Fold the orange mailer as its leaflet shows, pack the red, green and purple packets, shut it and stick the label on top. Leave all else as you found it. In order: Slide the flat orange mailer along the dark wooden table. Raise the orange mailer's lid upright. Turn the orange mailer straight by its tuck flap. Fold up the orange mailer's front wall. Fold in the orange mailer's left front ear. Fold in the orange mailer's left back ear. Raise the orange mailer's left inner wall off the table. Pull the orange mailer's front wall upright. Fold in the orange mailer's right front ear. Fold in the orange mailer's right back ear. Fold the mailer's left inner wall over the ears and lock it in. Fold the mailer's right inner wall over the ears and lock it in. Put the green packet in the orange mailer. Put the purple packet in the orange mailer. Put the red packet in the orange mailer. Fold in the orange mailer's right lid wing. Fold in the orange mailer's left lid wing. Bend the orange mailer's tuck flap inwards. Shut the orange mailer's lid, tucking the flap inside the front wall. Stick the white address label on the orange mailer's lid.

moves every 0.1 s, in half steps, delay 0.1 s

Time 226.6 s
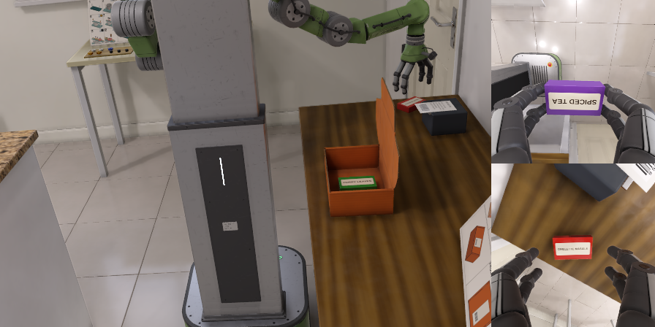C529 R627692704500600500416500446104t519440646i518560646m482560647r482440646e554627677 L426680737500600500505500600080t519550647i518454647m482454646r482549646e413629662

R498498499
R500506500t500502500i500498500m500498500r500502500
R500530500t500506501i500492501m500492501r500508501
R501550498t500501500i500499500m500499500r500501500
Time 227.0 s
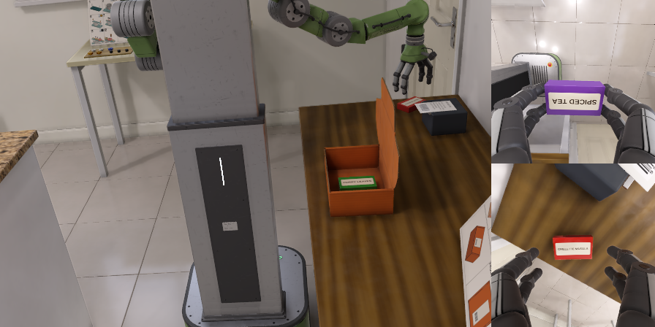C529 R627694704500600500416500445100t519442647i518558647m482558647r482442647e555627677 L426680737500600500505500600080t519550647i518454647m482454646r482549646e413629662

R499554497
R498546499
R497540498
R497534498
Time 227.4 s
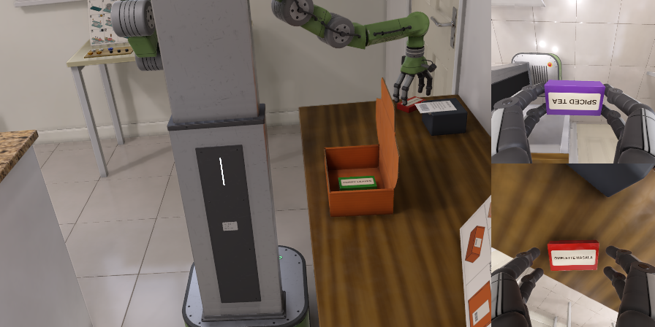C529 R627704704500600500416500446101t519442647i518558647m482559647r482442647e556629677 L426680737500600500505500600080t519550647i518454647m482454646r482549646e413629662

R497528498
R498522499
hold
hold
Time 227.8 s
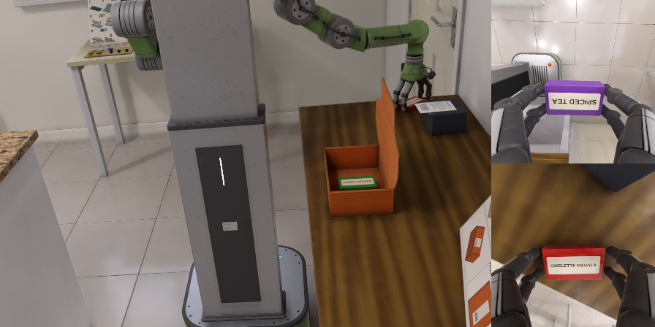C529 R627710704500600500416500445101t519442646i518559647m482559647r482441647e556629678 L426680737500600500505500600080t519550647i518454647m482454646r482549646e413629662

R498498499
hold
Rt500503500i500496500m500496500r500504500
Rt500508500i500490500m500491500r500510500
Rt500511500i500488500m500488500r500512500
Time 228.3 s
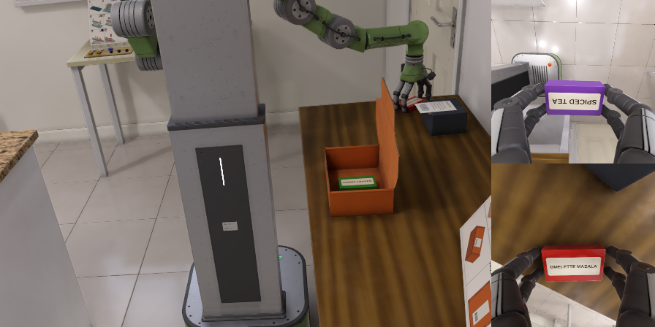C529 R627710704500600500416500445094t519445646i518555646m482555647r482445647e556629677 L426680737500600500505500600080t519550647i518454647m482454646r482549646e413629662

Rt500509500i500495500m500495500r500505500
Rt500497500m500499500
Rt500499501i500492501m500493501r500508501
Rt500503501i500486500m500487500r500513500
Rt500507501i500484500m500485500r500516500
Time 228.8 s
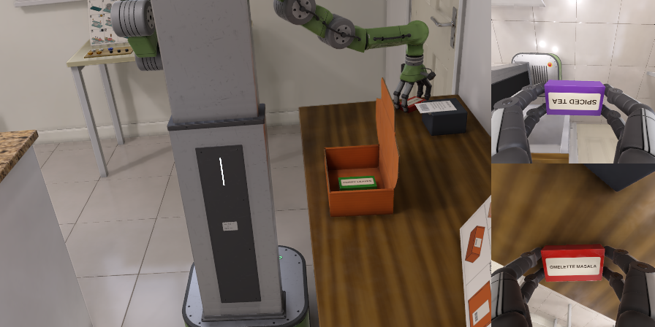C529 R627710704500600500416500446088t519447647i518550647m482551647r482448647e556629677 L426680737500600500505500600080t519550647i518454647m482454646r482549646e413629662

Rt500507500i500486500
Rr500517500
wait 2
R499470497
R499440497
R499412497
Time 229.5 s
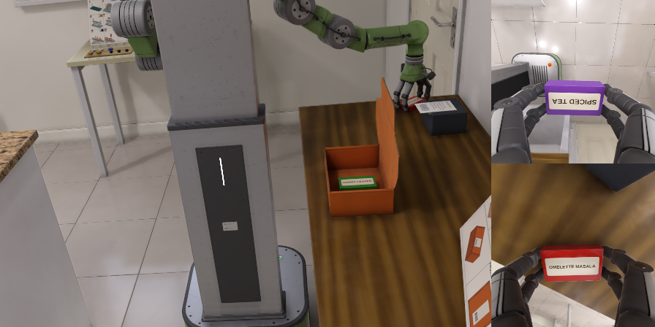C529 R627706704500600500416500446085t519448647i518549647m482549647r482449647e555629677 L426680737500600500505500600080t519550647i518454647m482454646r482549646e413629662

R496404500
R492422502500494500500
R484452507499486502500
R469474516499480502500
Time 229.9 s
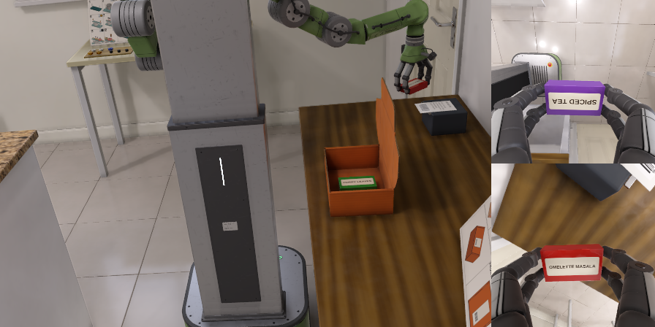C529 R626690704501600501418501443085t519448647i518549647m482549647r482449647e553627677 L426680737500600500505500600080t519550647i518454647m482454646r482549646e413629662

R456480527500478500500
R439486535500478500500
R425486543500478500500
R411486549499478502500
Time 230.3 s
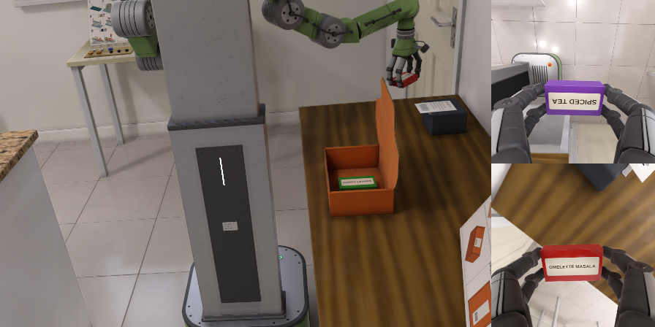C529 R616686710501600500427501431085t519448647i518549647m482549647r482449647e545629677 L426680737500600500505500600080t519550647i518454647m482454646r482549646e413629662

R404488549499480502500
R401490550500480500500
R400494549500482500500
R400494549501482503500
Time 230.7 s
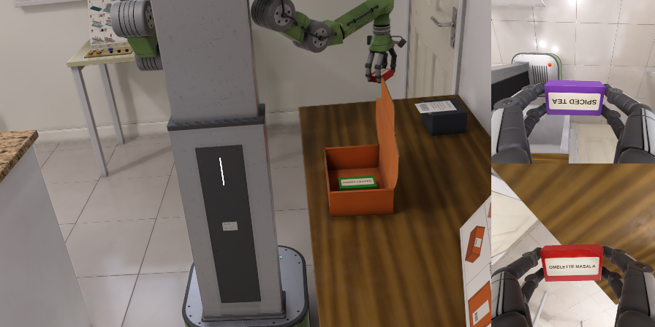C529 R597684721501600500438501421085t519448647i518549647m482549647r482449647e532631676 L426680737500600500505500600080t519550647i518454647m482454646r482549646e413629662

R399494546501482503500
R397494545501482503500
R395494541502482501500
R394494539502482501500
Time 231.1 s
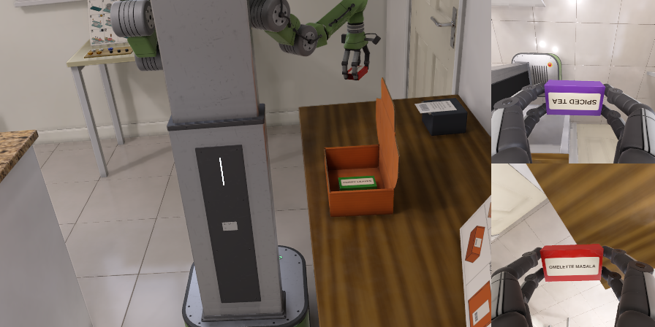C529 R576683731500600500449500414085t519448647i518549647m482549647r482449647e523633674 L426680737500600500505500600080t519550647i518454647m482454646r482549646e413629662

R393494533502480501500
R393494529501480503500
R393496521499480502500
R396496514499480502500
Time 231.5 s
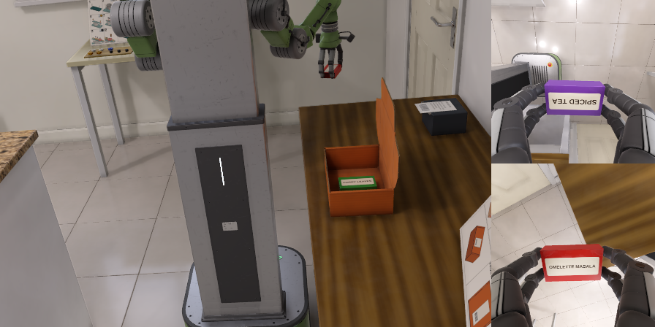C529 R554682738501600500461500408085t519448647i518549647m482549647r482449647e517633671 L425680737500600500505500600080t519550647i518454647m482454646r482549646e413629662

R399494504501478503500
R400492495501478503500
R401494489502478501500
R401494482502478501500
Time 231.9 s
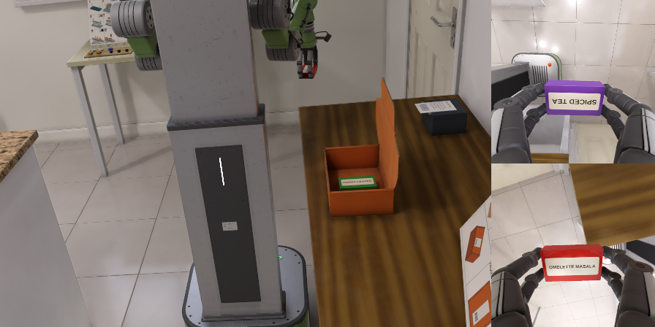C529 R534681739501600500476500403085t519448647i518549647m482549647r482449647e513633665 L425680737500600500505500600080t519550647i518454647m482454646r482549646e413629662

R400496476499478502500
R397496472499478502500
R405496472501480503500
R440498480501488503500
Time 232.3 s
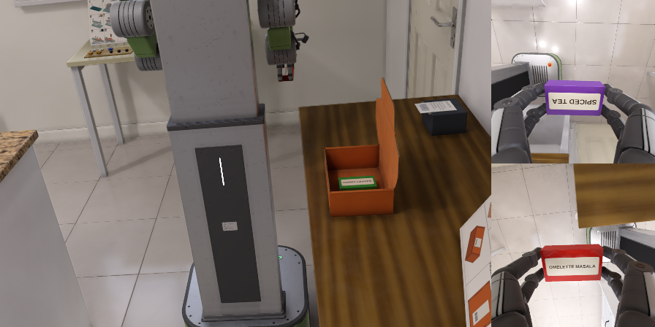C529 R513680734501600500491500400085t519448647i518549647m482549647r482449647e512634658 L425680737500600500505500600080t519550647i518454647m482454646r482549646e413629662

hold
hold
hold
hold
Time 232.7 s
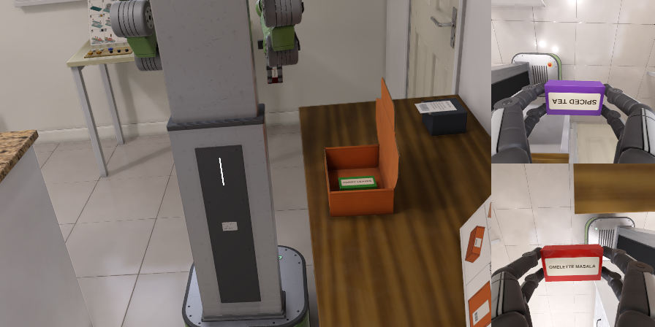C529 R508680732500600500495500400085t519448647i518549647m482549647r482449647e513634657 L425680737500600500505500600080t519550647i518454647m482454646r482549646e413629662

hold
hold
R500500500
hold
hold
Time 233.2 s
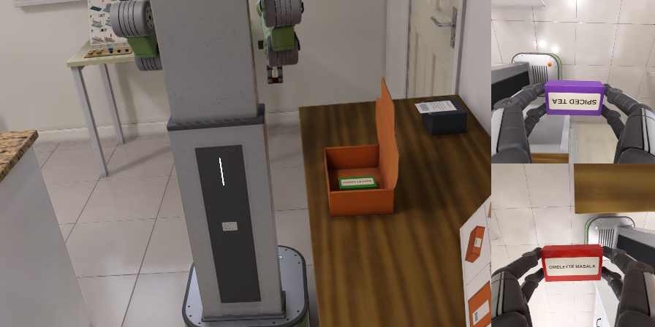C529 R508681732500600500495500400085t519448647i518549647m482549647r482449647e513634657 L425680737500600500505500600080t519550647i518454647m482454646r482549646e413629662

hold
B499501496
B495502486
B490505471
B485508456
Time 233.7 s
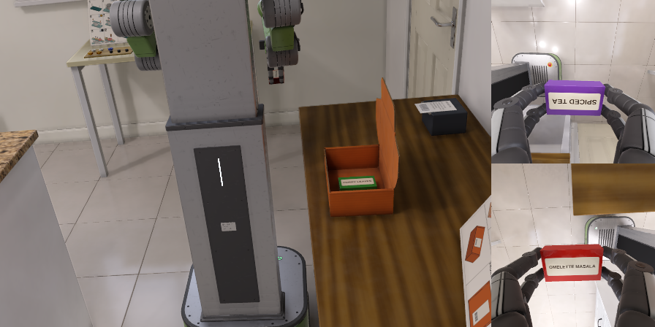C529 R510681730500600500491500400085t519448647i518549647m482549647r482449647e512634653 L428681737500600500509500600080t519550647i518454647m482454646r482549646e413629662

B481511443
B478513434
B475515427
B474515423
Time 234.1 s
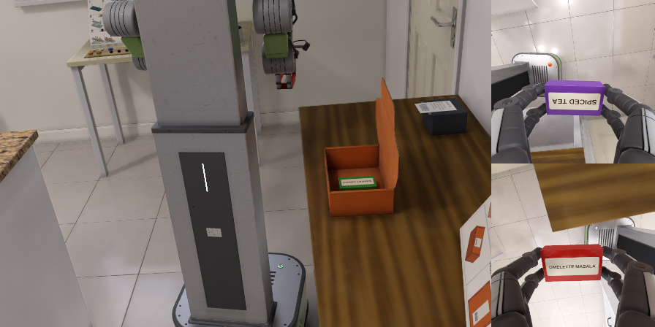C529 R519681710500600500473500404085t519448647i518549647m482549647r482449647e507634636 L440680733500600500526500596080t519550647i518454647m482454646r482549646e411629662

B475515424
B477514428
R500500500 B479513435
B482511445
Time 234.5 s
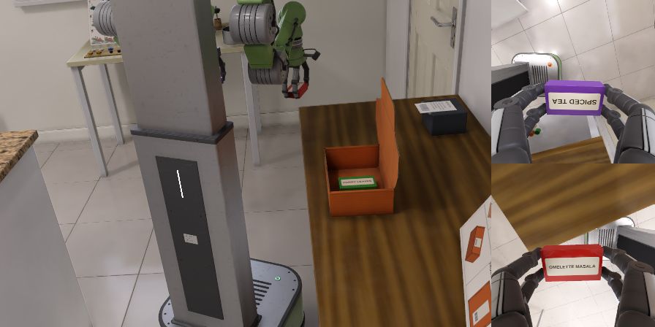C529 R525681688500600500454500411085t519448647i518549647m482549647r482449647e498634618 L452680726500600500546500589080t519550647i518454647m482454646r482549646e409629663

B486508458
B491505473
B495502487
B497499490
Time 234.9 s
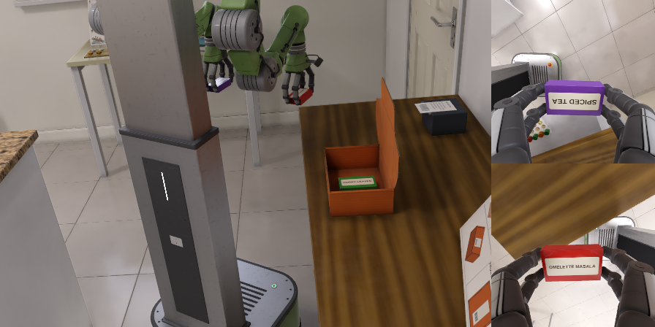C529 R525680678500600500446500416085t519448647i518549647m482549647r482449647e493634610 L456680723500600500553500585080t519550647i518454647m482454646r482549646e408629664

B495496480
B492494464
B488493450
B484492438
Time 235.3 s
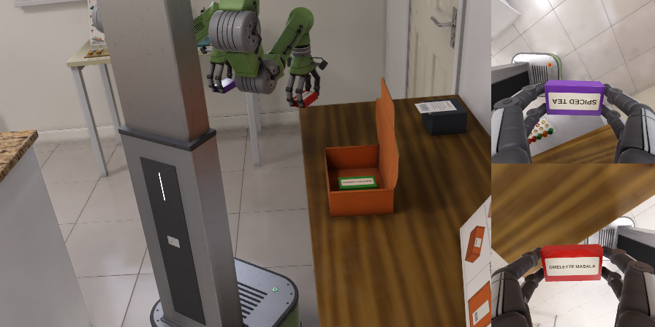C529 R531681668500600500439500421085t519448647i518549647m482549647r482449647e491634602 L465681718500600500561500579080t519550647i518454647m482454646r482549646e412629663

B481491430
B480490425
B480489423
B481490424
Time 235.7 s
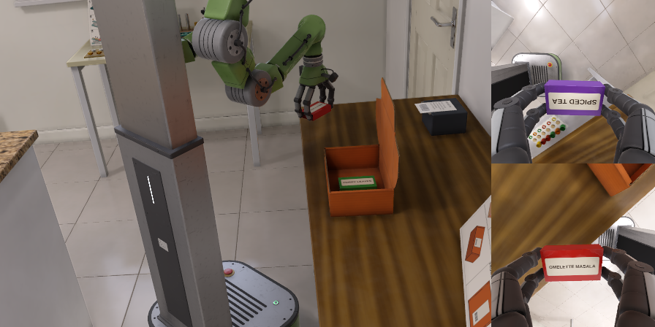C529 R536681639500600500424500435085t519448647i518549647m482549647r482449647e485634584 L483680702500600500576500565080t519550647i518454647m482454646r482549646e420629660

B482490429
B485492437
B487493448
B490495461
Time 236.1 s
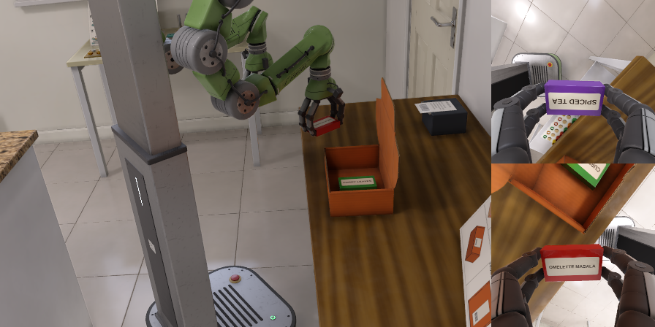C529 R537681614500600500413500451085t519448647i518549647m482549647r482449647e476634569 L496680686500600500587500550080t519550647i518454647m482454646r482549646e426629656

B494496476
B498498489
B501497489
B502493478
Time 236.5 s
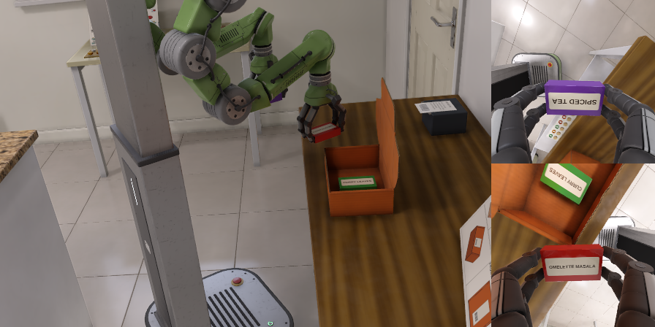C529 R536681607500600500411500455085t519448647i518549647m482549647r482449647e473634565 L499680681500600500589500546080t519550647i518454647m482454646r482549646e428629654

B502488461
B502483447
B503480436
B503477429
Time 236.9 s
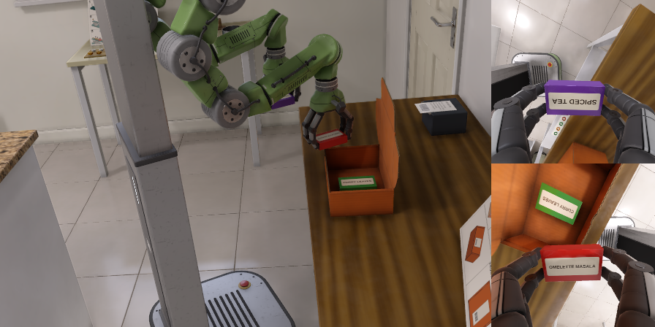C529 R540681588500600500405500468085t519448647i518549647m482549647r482449647e471634556 L513680667500600500594500533080t519550647i518454647m482454646r482549646e439629650

B503476424
B503476422
B503477425
B503478431
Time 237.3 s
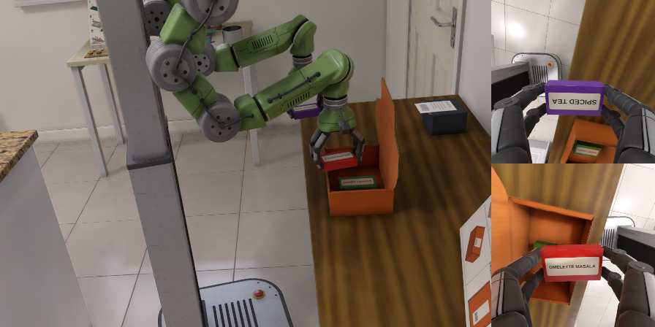C529 R539681558500600500401500489085t519448647i518549647m482549647r482449647e466634541 L531680640500600500599500511080t519550647i518454647m482454646r482549646e454629640

B502481439
B502485450
B501489464
B501494479
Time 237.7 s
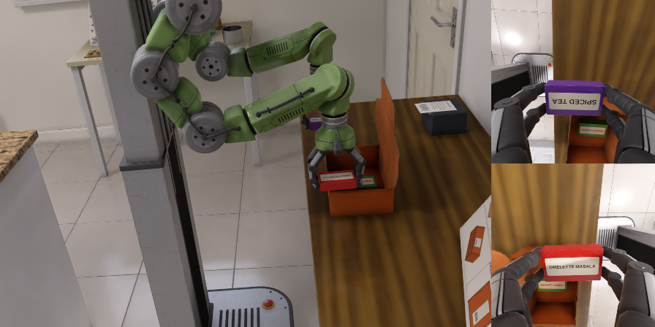C529 R535681537500600500400500504085t519448647i518549647m482549647r482449647e460634532 L539680619500600500600500497080t519550647i518454647m482454646r482549646e463629631

hold
hold
hold
hold
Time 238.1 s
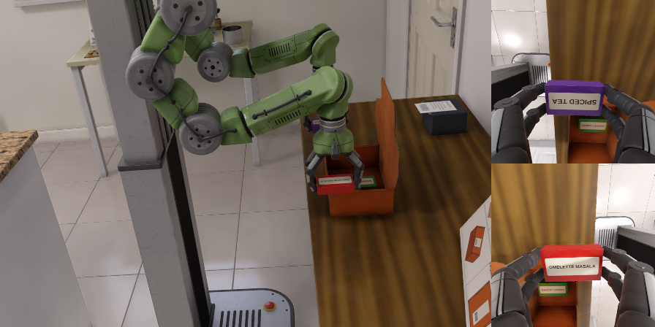C529 R534681536500600500400500505085t519448647i518549647m482549647r482449647e459634531 L539680619500600500600500495080t519550647i518454647m482454646r482549646e464629631

hold
hold
R531502522 L529500468
R564504549 L557504441500502500500
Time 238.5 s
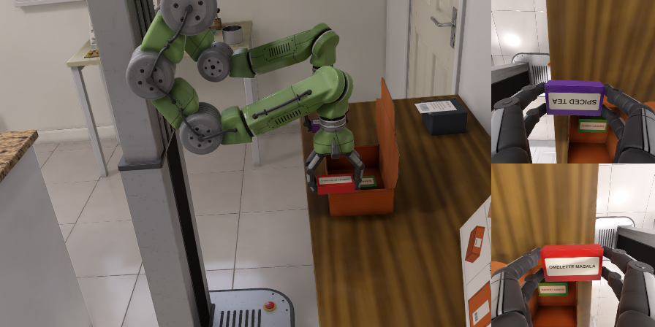C529 R536681537500600500400500505085t519448647i518549647m482549647r482449647e461634531 L541680616500600500600500495080t519550647i518454647m482454646r482549646e466629630

R576508563500502500500 L570510428
R566516561 L561516432
R548522560 L541522433
R528530557 L522526436499502497500
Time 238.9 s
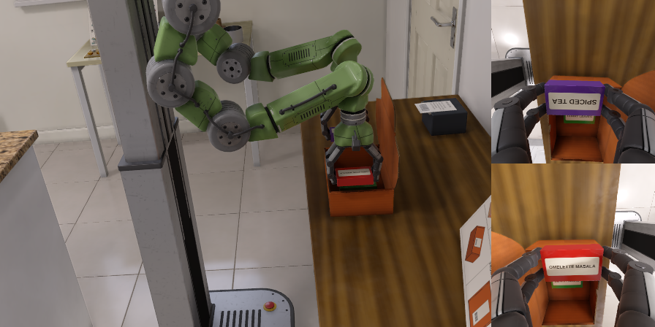C529 R550684550499600499400499506085t519448647i518549647m482549647r482449647e476635534 L553684602499600501600501494080t519550647i518454647m482454646r482549646e481630626

R511544547 L507542446
R503558533 L502558462
R503568518 L501570479
R503572507 L502574492
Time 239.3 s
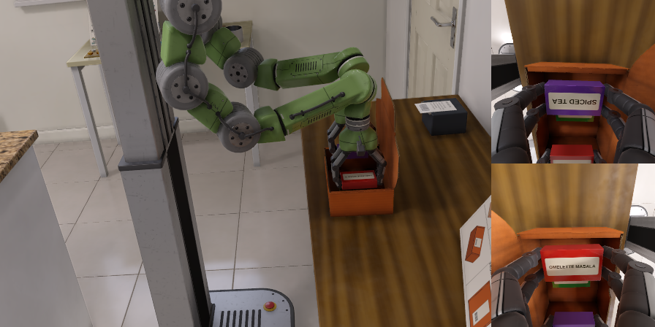C529 R552694557500600499400500506085t519448647i518549647m482549647r482449647e479637536 L555693594500600501600500493080t519550647i518454647m482454646r482549646e484633624

R502564501 L501566498
R498552499 L500554500
R498536499 L499538502
R496526500 L496526502
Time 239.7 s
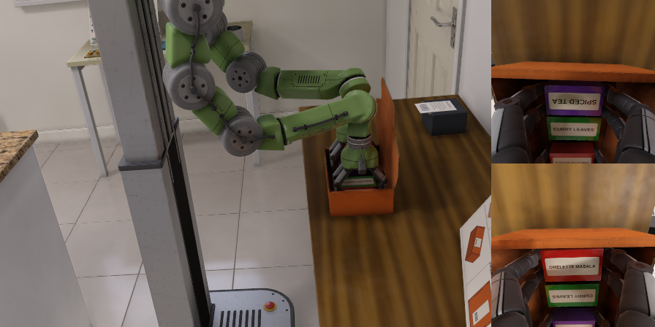C529 R553707557500600500400500506085t519448647i518549647m482549647r482449647e479640536 L555707593500600500600500494080t519550647i518454647m482454646r482549646e485637623

R498512499 L497512501
hold
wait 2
R497500501t500503500i500494500m500494500r500508500 L497500501t500497500i500506500m500506500r500492500
Rt500499500i500500501m500500501r500500501 Lt500499500i500500501m500500501r500500501
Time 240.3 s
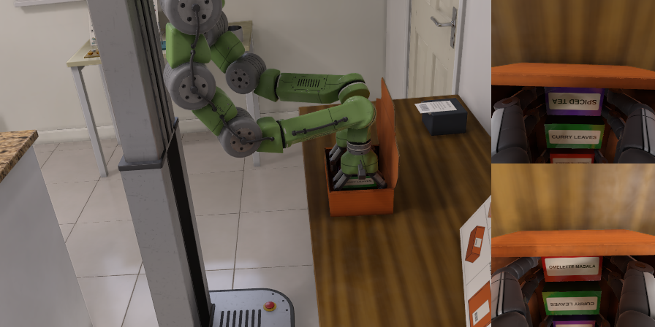C529 R553709557500600500400500506085t519448647i518549647m482549647r482449647e479641536 L555709594500600500600500494080t519550647i518454647m482454646r482549646e484637623

Ri500501500m500501500r500499500 Lt500501500i500499500m500499500r500501500
Rt500499500i500501500m500501500r500499500 Lt500502500i500498500m500499500r500501500
Rt500498500i500502500m500502500r500499500 Lt500502500i500498500m500498500r500501500
Rt500497500i500503500m500503500r500498500 Lt500503500i500497500m500497500r500502500
Rt500496500i500503500m500504500r500497500 Lt500503500i500495500m500494500r500504500
Rt500498500i500503500 Lt500501500r500503500
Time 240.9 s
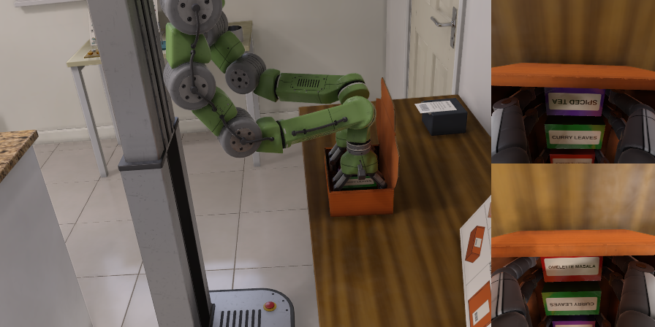C529 R553709557500600500400500506094t519443647i518553647m482553647r482445647e479641536 L555709594500600500600500494089t519554647i518449647m482449647r482553647e484637623

Ri500503500r500499500 Lr500501500
Rt500501500m500502500
L500498500
hold
hold
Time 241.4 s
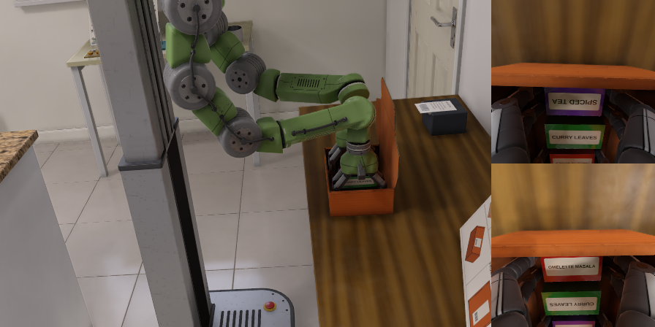C529 R553709557500600500400500506096t519443647i518555647m482556647r482444647e479641536 L555709594500600500600500494091t519554647i518447647m482446647r482555647e484637623

hold
R498468499 L497470501
R498444499 L497444501
R499452502 L498452499
R497482501
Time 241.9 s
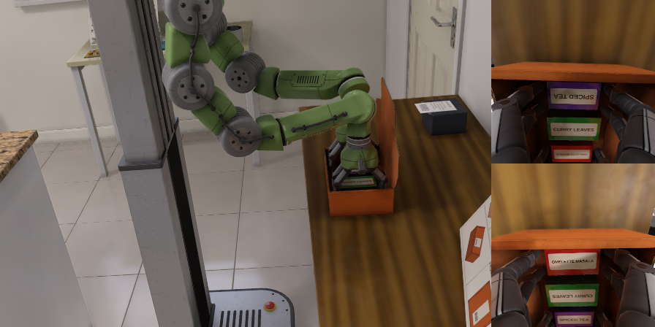C529 R553702557500600500400500506096t519443647i518555647m482556647r482444647e478639536 L555702594501600500600499494091t519554647i518447647m482446647r482555647e484636623

hold
hold
hold
hold
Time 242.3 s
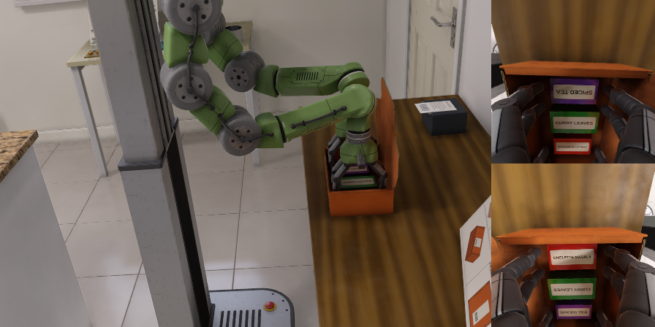C529 R553701557500600500400500506096t519443647i518555647m482556647r482444647e479639536 L555701593500600500600500494091t519554647i518447647m482446647r482555647e484636623

R496466500t500506500i500496500m500496500r500505500 L496454502t500493500i500504500m500505500r500494500
R494436499t500512500i500490500m500490500r500511500 L493414507t500487500i500510500m500511500r500489500
R491426495t500512500i500489500m500489500r500512500 L489408533497500501500i500511500m500512500r500488500
R486440484i500489500m500489500r500512500 L480436563495500501500i500511500m500512500r500488500
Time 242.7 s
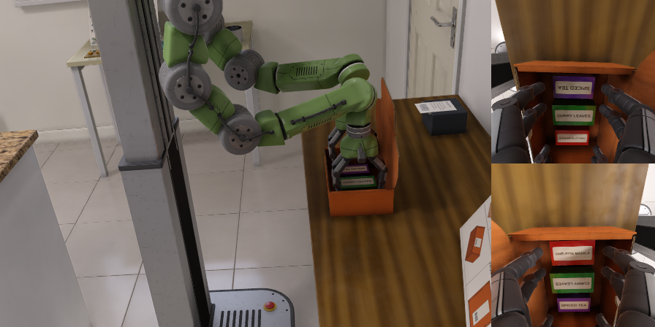C529 R553695557500600500400500506087t519449647i518552647m482552647r482448647e478638536 L555693594501600500600499494081t519548647i518451647m482450647r482550647e483634624

R486450461t500504500i500489500m500489500r500512500 L470470583483500501500t500497500i500511500m500512500r500488500
R488458439500500500500t500503500i500489500m500489500r500512500 L462498585473500502500t500497500i500505500m500505500r500495500
R496464422500500496500t500505500i500488500m500488500r500512500 L468510560472500504500t500497500i500505500m500505500r500495500
R504468416498500492500t500507500i500488500m500488500r500511500 L483506532480500502500t500495500i500504500m500503500r500497500
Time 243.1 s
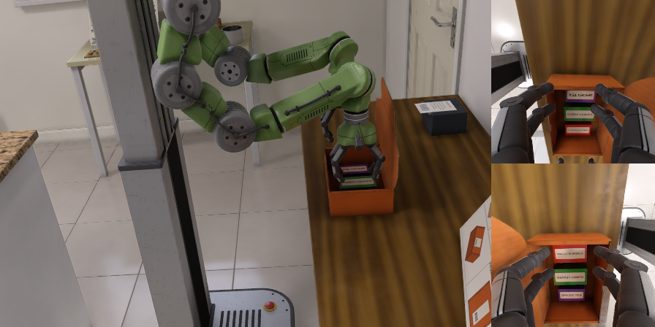C529 R550684550501600501400501506065t519457647i518538647m482539647r482463647e476636534 L550685608500599488600499494061t519540647i518463647m482464647r482536647e474632629

R513472414498500492500t500511500i500494500m500494500r500505500 L494502510t500495500
R519476415498500492500t500512500i500495500m500494500r500505500 Lt500495500r500498500
R521478424498500492500t500504499i500492498m500492498r500507498 L499502497t500494499i500510498m500510498r500490498
R525476436498500492500t500514496i500476492m500475492r500524493 L498508496t500498500i500501500m500501500r500499500
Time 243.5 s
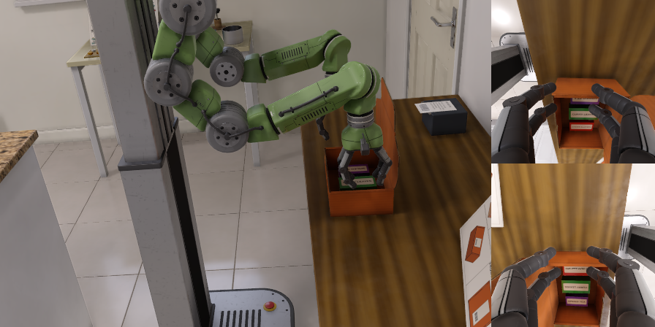C529 R554678530507600501400507506042t519470647i518528647m482528647r482473647e475634531 L548686612499598480600500494051t519534647i518467647m482467647r482534647e472633630

R533476454t500503499i500496499m500496499r500503499 L497524493i500499500
R543476468t500512497i500489496m500489496r500511496 L496538491
R557476479498502499500t500497502i500512504m500513504r500488504 L498540492
R565478486r500490503 L499530497
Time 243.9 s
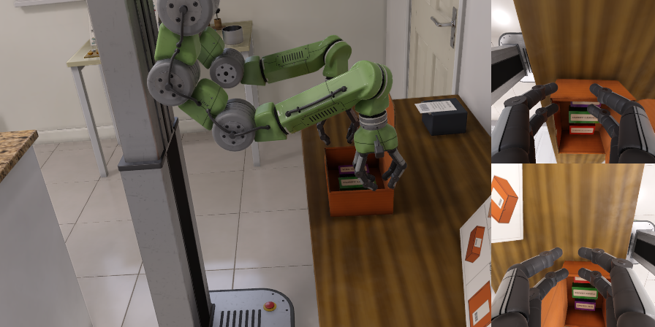C529 R560674522510600500401510506023t519478645i518516644m482516644r482484644e480632530 L547691611499598480600500494048t519533647i518468647m482468647r482532647e472634630

R546486493t500494502i500511503m500511503 L497520501500500500500
L496520502
Lr500503501
R499500502
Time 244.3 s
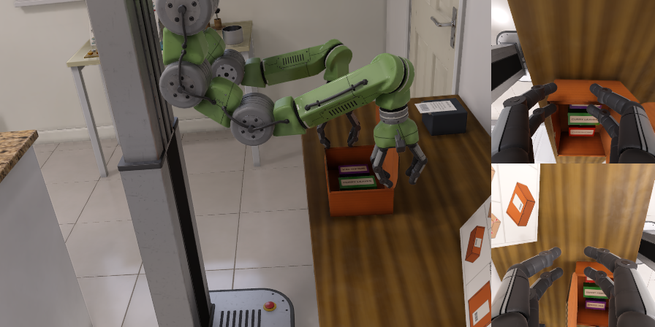C529 R569671520510599500401510507036t519474646i518525647m482526647r482475647e490630528 L548692610499598478600500493049t519533647i518468647m482465645r482531646e472635630

Lm500503502r500504502
Lr500505502
R502500501
R503500502 Lm500503502r500505502
Lr500506502
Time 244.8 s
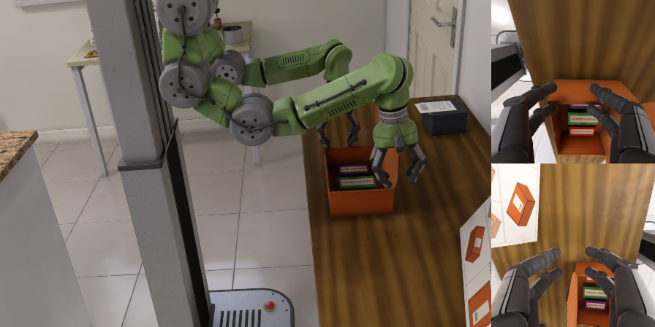C529 R569671520510599500401510507036t519474646i518526647m482526647r482474647e490630528 L548692610499598478600500493049t519533647i518468647m482466646r482531646e472635630

Lm500503502
hold
Lr500507502
R506500518t500505500i500495500m500495500r500505500 Lm500503503
R510498548
R512498568t500505500i500495500m500495500r500505500 Lr500507502
